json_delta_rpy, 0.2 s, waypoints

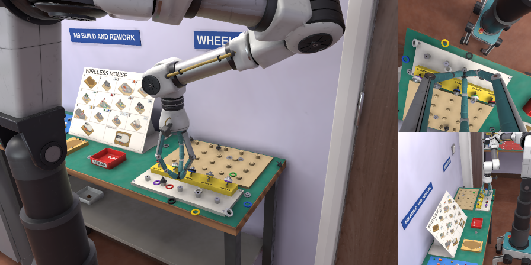R 334 -92 66, 0 0 -100, 9 100 0, 9, tips 0 -11 199, 8 5 199, -11 6 199. Camera -267 -622 545, 73 55 -40, 58 -81 -5

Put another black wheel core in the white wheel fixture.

{"arm": {"position": {"x": -0.3, "y": 0.9, "z": -6.0}, "rotation": {"roll": 0.5, "pitch": 0.3, "yaw": 0.0}, "grip": 0.00, "thumb": {"thumb_x": 0.0, "thumb_y": 9.9, "thumb_z": -3.1}, "index": {"index_x": -12.9, "index_y": -7.9, "index_z": -5.2}, "middle": {"middle_x": 14.0, "middle_y": -8.1, "middle_z": -6.0}}}
